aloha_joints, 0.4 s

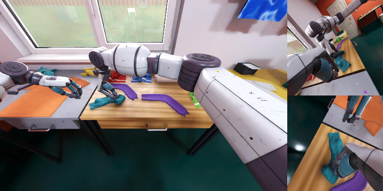R joints 124 2 -90 73 88 -87 -8, 726 188 797, -11 -57 -82, 15 80 -58, 0, tips 21 49 153, 30 62 155, 5 62 154. L joints 87 76 -51 94 133 -65 -71, 693 406 833, 10 -32 -94, -25 91 -33, 0, tips 20 -52 152, 30 -65 155, 6 -66 154. Torso joints 268. Base. Head 0 42. Camera 265 0 1223, 74 0 -67, 0 -100 0
[1.518, 1.323, -0.883, 1.646, 2.318, -1.136, -1.245, 0.00, 0.020, -0.052, 0.152, 0.030, -0.065, 0.155, 0.006, -0.066, 0.154, 2.165, 0.032, -1.570, 1.281, 1.531, -1.526, -0.133, 0.00, 0.021, 0.049, 0.153, 0.030, 0.062, 0.155, 0.005, 0.062, 0.154, 0.268, 0.000, 0.000, 0.000, 0.001, 0.732]

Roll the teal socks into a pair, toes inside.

[1.518, 1.323, -0.884, 1.647, 2.318, -1.136, -1.244, 0.00, 0.022, -0.053, 0.153, 0.030, -0.063, 0.154, 0.006, -0.066, 0.154, 2.159, 0.044, -1.558, 1.296, 1.524, -1.501, -0.131, 0.24, 0.022, 0.027, 0.154, 0.031, 0.089, 0.157, 0.005, 0.090, 0.156, 0.268, 0.000, 0.000, 0.000, 0.001, 0.732]
